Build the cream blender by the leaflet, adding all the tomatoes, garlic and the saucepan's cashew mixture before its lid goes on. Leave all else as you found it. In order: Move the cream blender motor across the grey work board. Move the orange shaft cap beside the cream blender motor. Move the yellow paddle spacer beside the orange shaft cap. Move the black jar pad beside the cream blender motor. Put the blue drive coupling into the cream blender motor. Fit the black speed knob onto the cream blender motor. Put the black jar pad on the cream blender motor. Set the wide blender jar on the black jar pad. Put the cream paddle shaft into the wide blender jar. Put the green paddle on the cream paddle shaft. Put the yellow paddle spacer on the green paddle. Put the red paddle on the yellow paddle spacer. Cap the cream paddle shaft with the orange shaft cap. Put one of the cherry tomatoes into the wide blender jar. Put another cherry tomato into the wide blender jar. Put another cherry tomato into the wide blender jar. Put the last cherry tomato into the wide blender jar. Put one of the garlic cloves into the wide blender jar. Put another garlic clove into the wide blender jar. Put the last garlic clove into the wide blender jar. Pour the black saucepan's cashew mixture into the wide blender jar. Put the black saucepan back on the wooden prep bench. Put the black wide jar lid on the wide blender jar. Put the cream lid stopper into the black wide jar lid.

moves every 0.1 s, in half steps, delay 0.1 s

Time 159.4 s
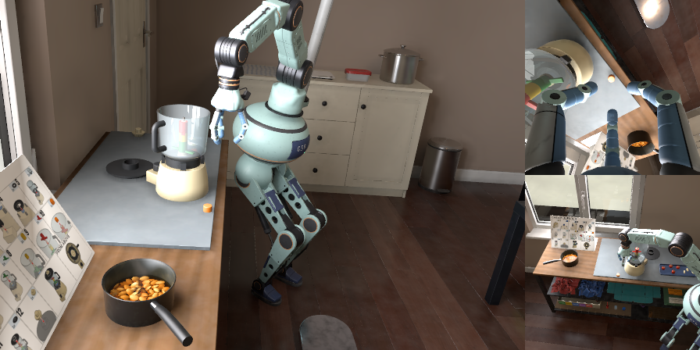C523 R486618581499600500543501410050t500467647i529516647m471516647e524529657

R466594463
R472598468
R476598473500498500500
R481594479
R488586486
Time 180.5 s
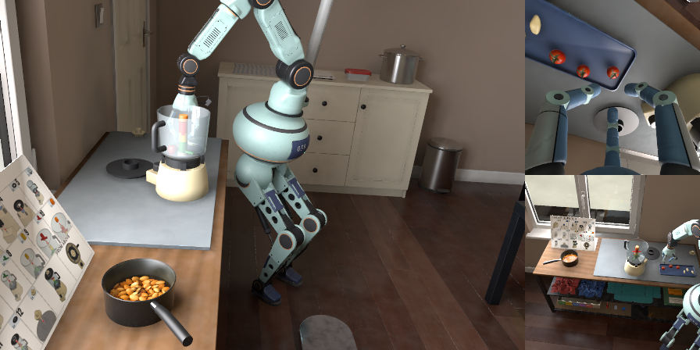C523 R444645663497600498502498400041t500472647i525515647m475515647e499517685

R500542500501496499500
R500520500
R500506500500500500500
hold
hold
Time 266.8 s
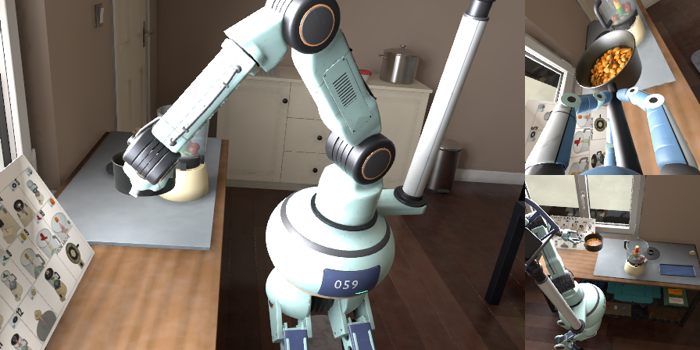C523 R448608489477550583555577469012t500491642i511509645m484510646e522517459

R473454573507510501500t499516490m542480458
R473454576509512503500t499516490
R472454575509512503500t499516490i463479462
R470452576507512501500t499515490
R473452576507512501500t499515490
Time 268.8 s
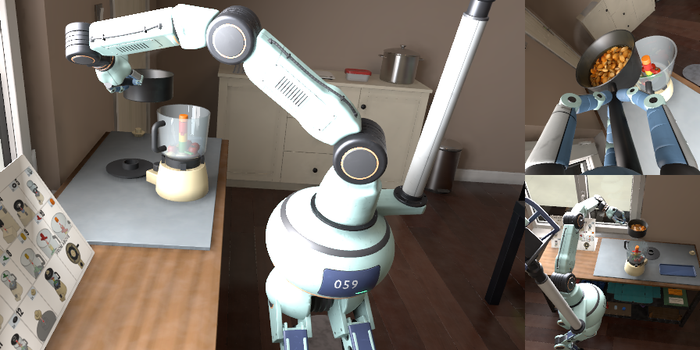C523 R419577571519547586535579449012t500491643i512509645m484510646e491534502

R499526501507506498500t498513493
R501510499507502498500t498513493
Rt498512493
R501496499507498496500t498512492i462480461
Rt498512492
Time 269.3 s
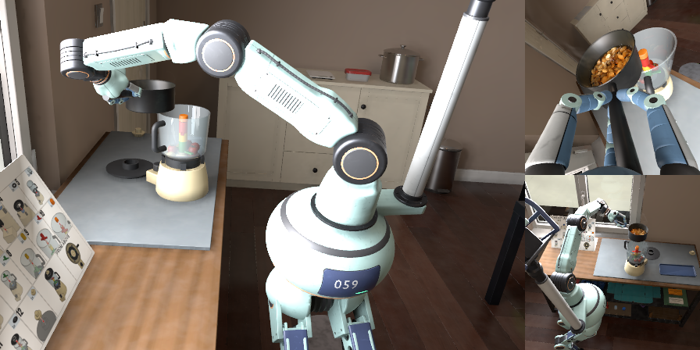C523 R418585572524546585533579448012t500491643i512509645m484511646e487540504

Rt498512492m543480455
Rt498512493
Rt498512493
Rt498512493
Rt498512493
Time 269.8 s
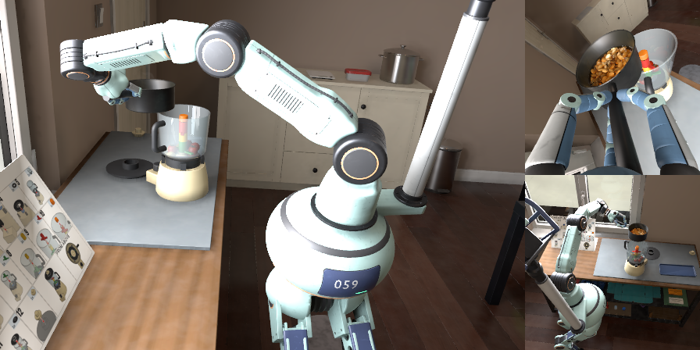C523 R418585572524546586534579449012t500491642i511509645m484510646e487540504

R503494497t498512493
Rt498512493
Rt498512493
Rt498512493
Rt498512493
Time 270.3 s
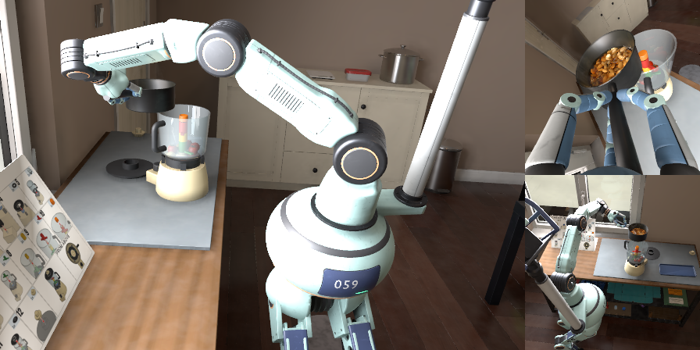C523 R418584572524546586534579449012t500491643i511509645m484510646e487539503

Rt498512493
Rt498512493m543480454
R500494497507502501500t498512493
R503490494507502507500t498512493
R507486493510500515500t498512493
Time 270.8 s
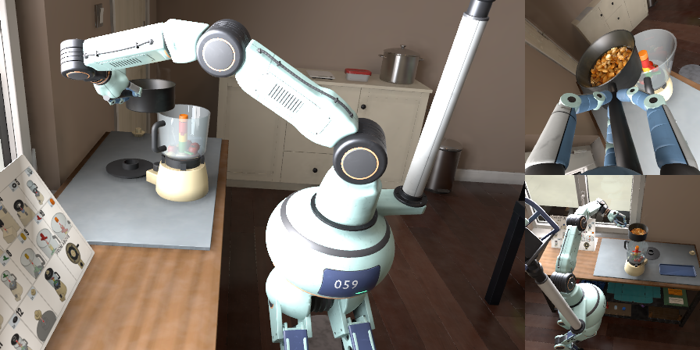C523 R418584572524546586534579449012t500491642i511509645m484510646e487540503

R514480491514500524500t498511494
R515476490515500531500t498511494
R515476490515500533500t498511494
R514478491515500531500t498512493
R512484492514500526500t498512493
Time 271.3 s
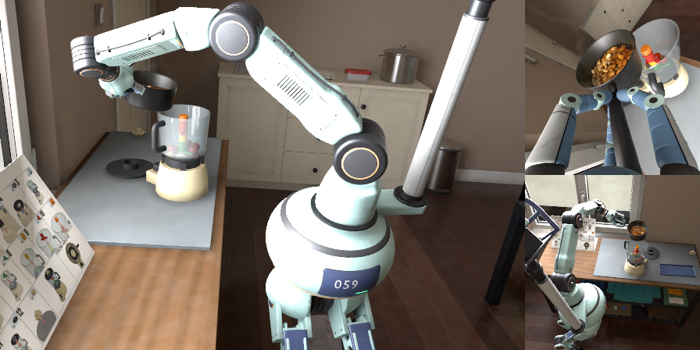C523 R421580570513544589513588455012t500491643i512509645m484510646e495529500

R510486495512500522500t498511494m543480454
R510488495511500518500t498511494
R510490495511500518500t498511494i461481461
R508490497511500518500t498511494
R508490497512500517500t498511494
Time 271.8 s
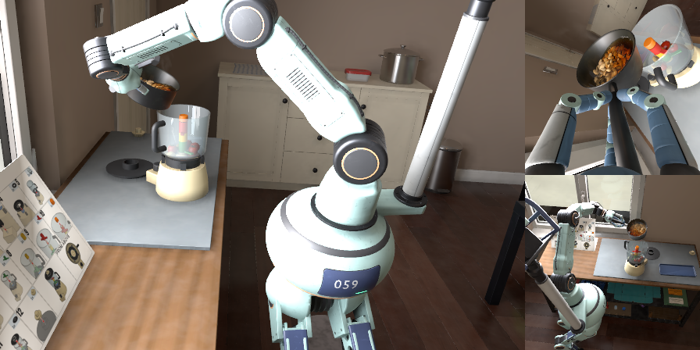C523 R423577569504540592493592461013t500491643i512509645m485511646e501522497

R508490497512500517500t498511494
R508492497512500517500t498511494
R507494496511500518500t499511494
R507494496511500518500t499511494i461481461
R508494497510500515500t499511494
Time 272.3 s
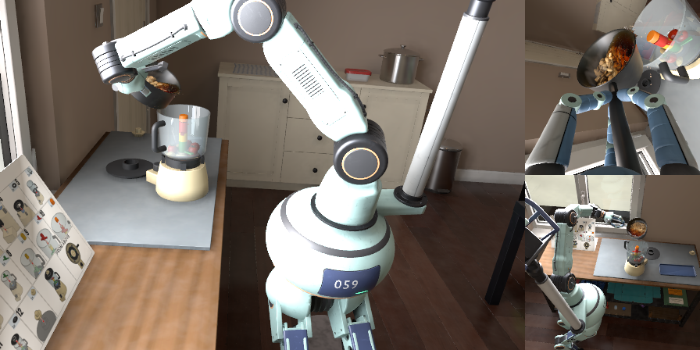C523 R425576569497535594477591465013t500491643i512509645m485511646e504519495

R508494497510500515500t499511494
R508494497511500518500t499511494
R508496497511500518500t499511494
R507496496512500517500t499511494
R507498496512502517500t499511494
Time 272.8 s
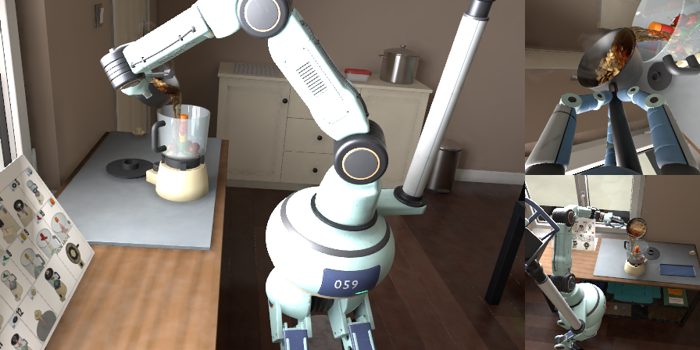C523 R426576568491529595462587470013t500491643i512509645m485511645e507517494

R508498497511502518500t499511494
R510500498511500518500t499511494
R511500497511500518500t499511494i460482461m542478454
R511502497511500518500t499511494
R510502495511500518500t499511494
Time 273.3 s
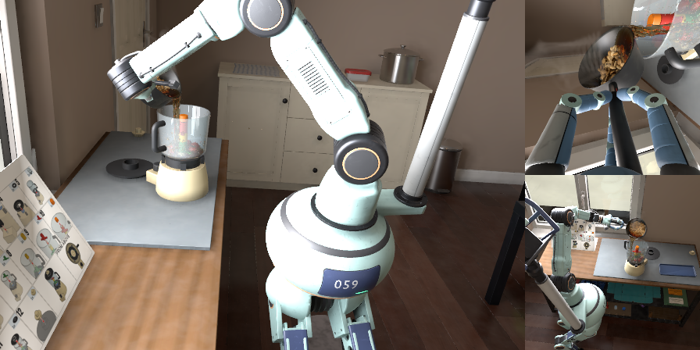C523 R428576568488523597449582474013t500491643i513509645m486512645e508516493

R511504497511500518500t499511494
R513504495511500518500t499511494i460483462
R513506495511500518500t499511494
R513506495511500518500t499511494i459484462m541477453
R513506495511500518500t499511494m541476452
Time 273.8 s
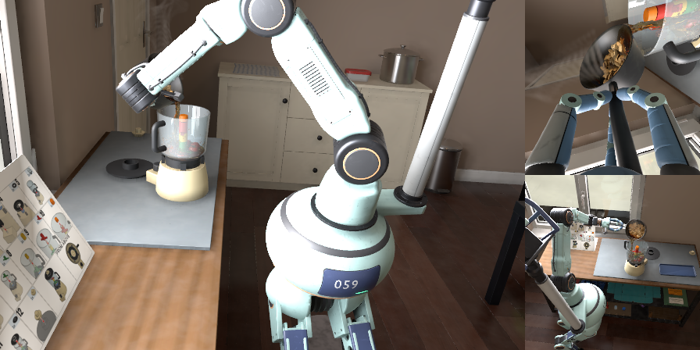C523 R431577567484515598434572478013t500491643i513508644m486512645e509516492

R514506497509502517500t499511494i459485462
R514506497509502517500t499511494m540476454
R515506495511500518500t499511494i458486462
R515506495509500519500t499511494m540475453
R517506497509500519500t499510494
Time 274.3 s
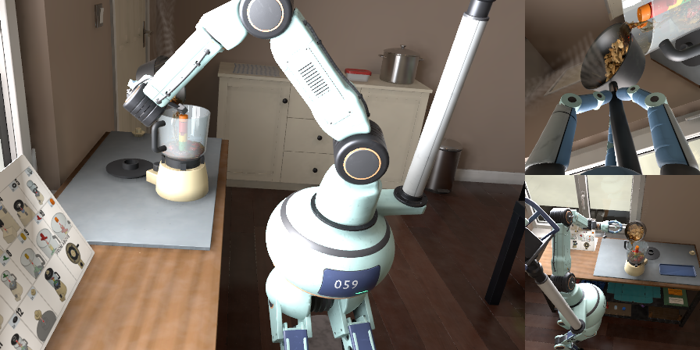C523 R434580566482507598423561482013t500491643i514507644m487513645e508517491

R517504499511500518500t499511494
R519500504511500518500t499511494
R520500508509500519500t499511494i458487462m540475452
R524500509511502521500t499511494m540475453
R523500510511502521500t499511494
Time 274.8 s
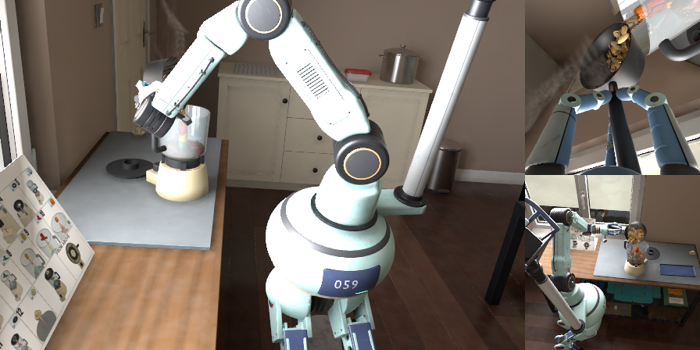C523 R439581566481499598413546484013t500490643i513507644m486512645e507517491

R523500513511500521500
R523500513511500521500
R522500512511502521500
R520502508511500521500
R519504504511500524500
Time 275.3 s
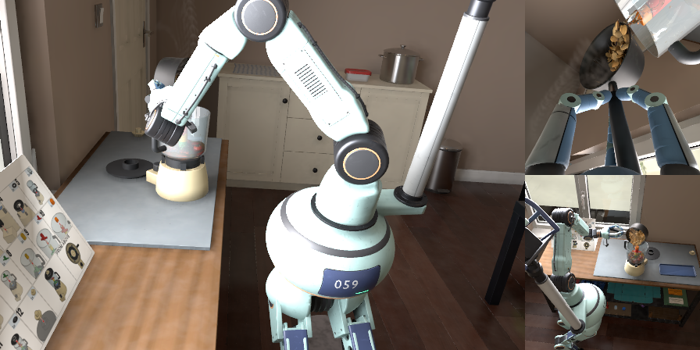C523 R445581570483489598405529487013t500490643i513507644m486511645e505519493

R516504501512500525500
R515506498512500528500
R515506498512500528500i458489463m540475452
R517508499512502528500
R513506501511502521500
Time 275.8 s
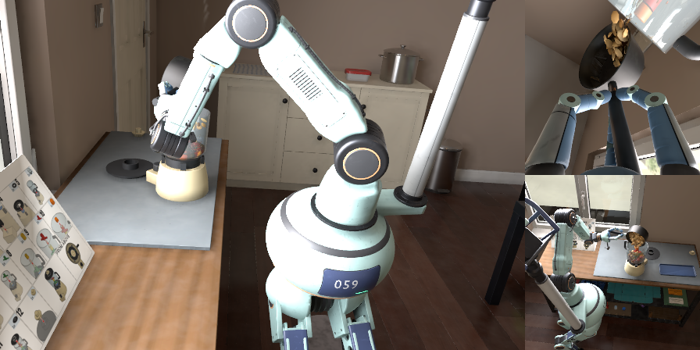C523 R449583570486478597401507487013t500490643i513507644m486511645e501523494

R506502500507500510500m540475453
hold
hold
hold
hold
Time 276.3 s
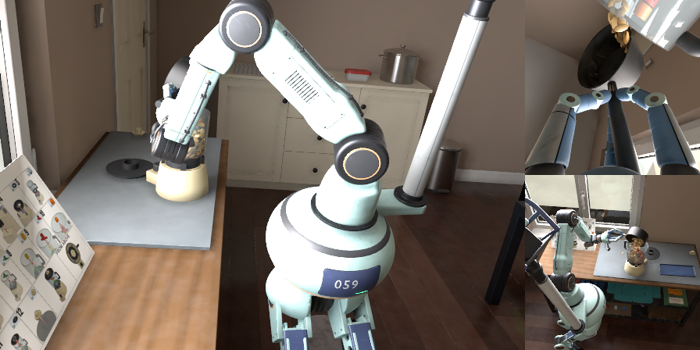C523 R451584570489474596401498488013t500489643i513507644m486510645e498525494

hold
hold
hold
hold
hold
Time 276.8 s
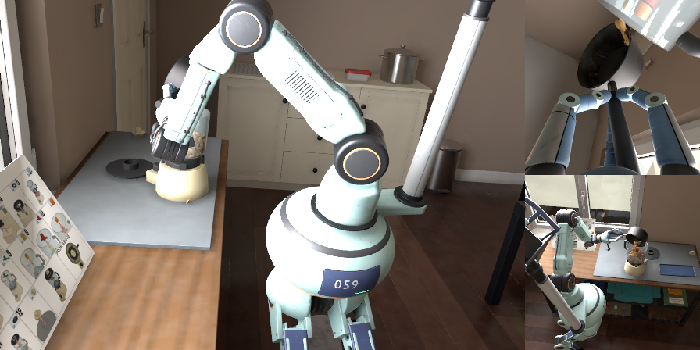C523 R451584570489474596401498488013t500489643i513507644m486510645e498525494

hold
hold
Ri458489465m540475453
hold
hold
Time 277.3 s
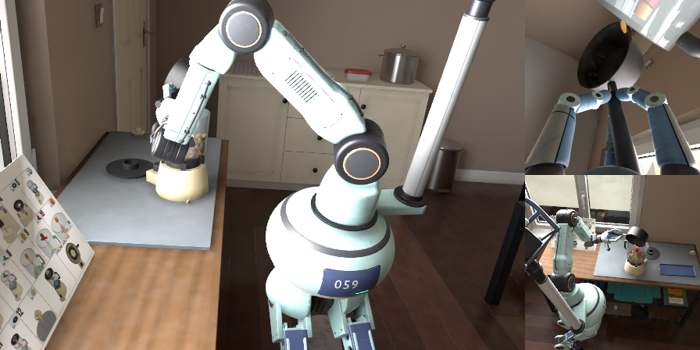C523 R451584570489474596401498488013t500489643i513507644m485510645e498525494

hold
hold
hold
hold
hold
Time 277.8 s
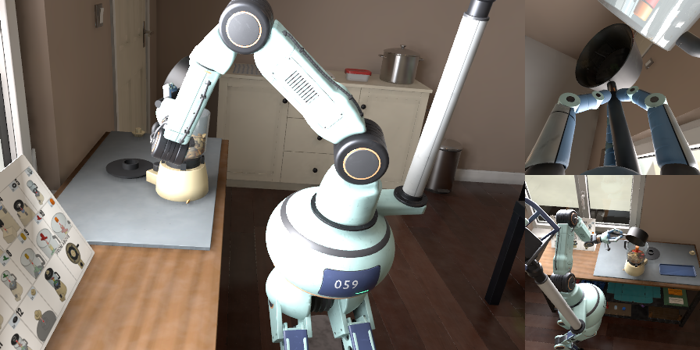C523 R451584570489474596401498488013t500489643i512508644m485509645e498525494

hold
hold
R499500501510496512500
R496500502516494523500
R500504503515496525500
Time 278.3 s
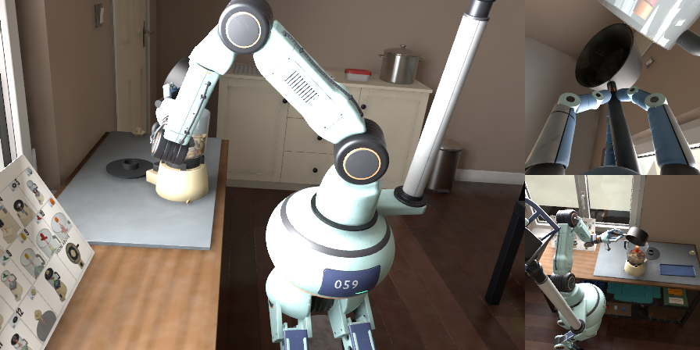C523 R451584570489471595401495487013t500489643i512508644m485509645e497526495

R506506500512498522500
R507504498508498515500
hold
hold
hold
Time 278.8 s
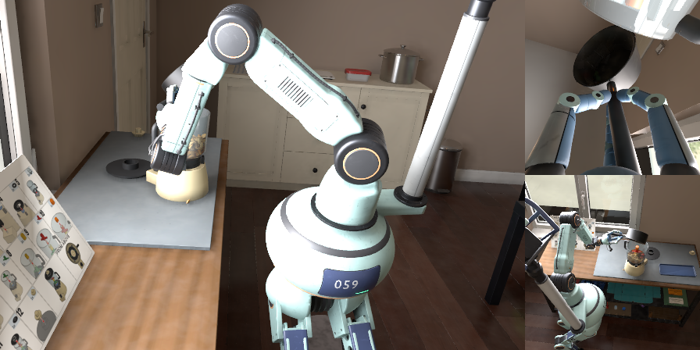C523 R452585570492463592404480483013t500489643i511509644m484508645e493531496

hold
Ri460487464m542479453
hold
R500496500501500496500
R497494500500500492500
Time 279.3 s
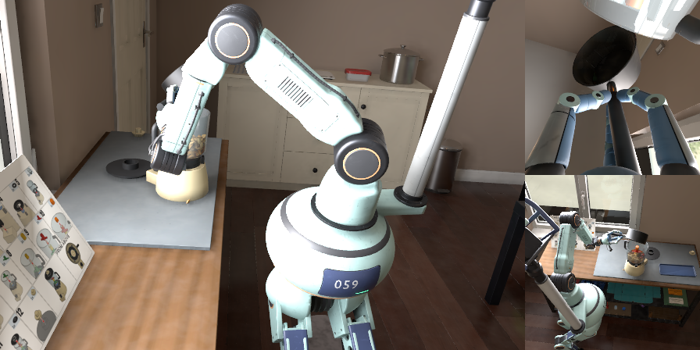C523 R452585570492463592404480483013t500489643i511509644m484508645e493531496

R493492502498500485500
R489490500495500476500
R486488501492500471500
R482486499490500466500
R477488498490500464500i460486464m542480453
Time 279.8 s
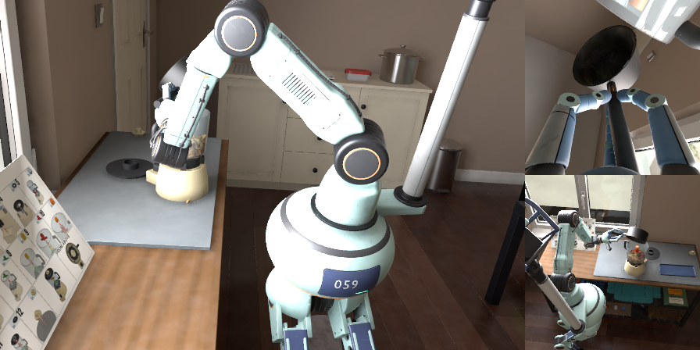C523 R449583570486470594401496484013t500489643i511509644m484508645e497526495

R473490491490500464500
R468490484492500462500
R462492479492500462500
R463494482490500464500
R464490489490500464500
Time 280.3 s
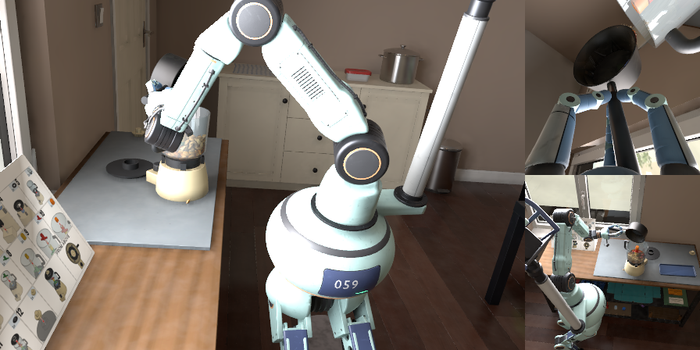C523 R441581567479486597406529484013t500490643i511509644m484508645e503520492

R467486497490500464500
R470482503490498464500
R475480507492498465500
R476478508490500464500
R478480506492500462500
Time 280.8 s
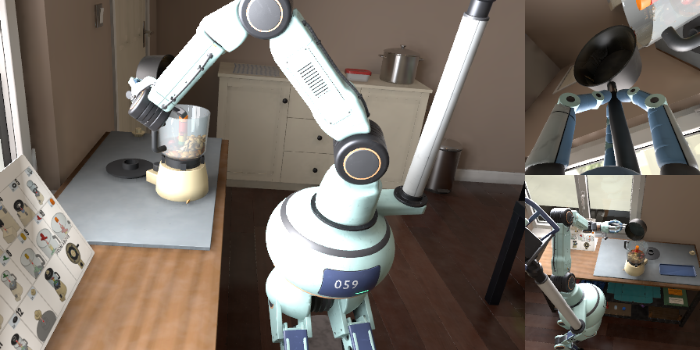C523 R432579567477504597420557479013t500490643i512509644m484508645e508516491

R480484504492500462500
R483488503490498464500
R485492505490498464500t499511495i460485464m543480453
R487494505490500464500
R487498502492500465500
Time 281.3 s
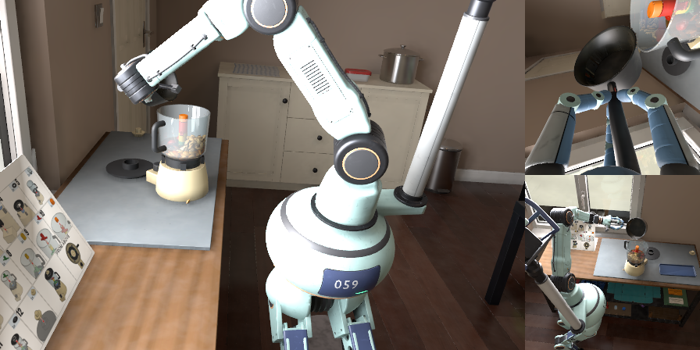C523 R427576568482522596445578472013t500490643i512509644m484509645e510515493

R487500502492498468500
R490502502493498472500
R496490499495496479500
R501470490497490486500
R509464473497484489500
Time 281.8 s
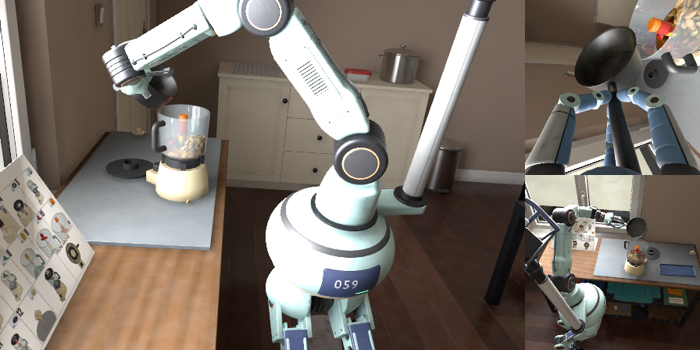C523 R425576569489535593469588464013t500490643i512509644m484509645e508516495

R519474450498480487500
R524494427498480487500
R529516410498482487500
R533532403498484487500
R533542403498486490500
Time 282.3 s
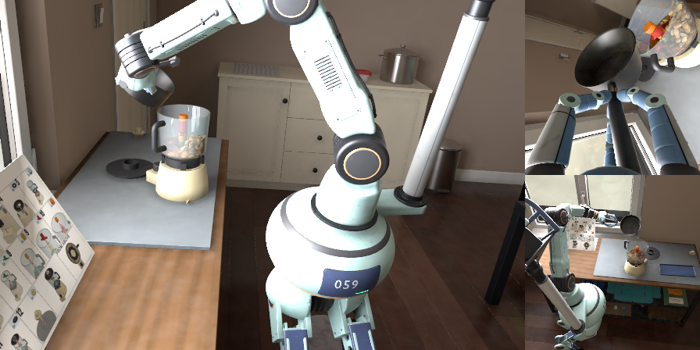C523 R429573554478540589486589456013t500490643i512509644m484509645e520508488

R532548404500488492500
R529550407500488492500
R529550407500486489500
R532552407500486489500
R531550408501486490500
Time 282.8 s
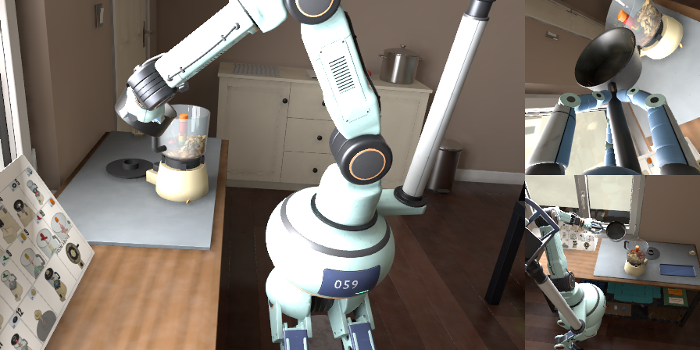C523 R437584530471543585498589454013t500490643i512509644m484509645e526507477

R531552408502486489500
R532552407502484489500
R531550408502484489500
R529552407502484489500
R530552405504486490500
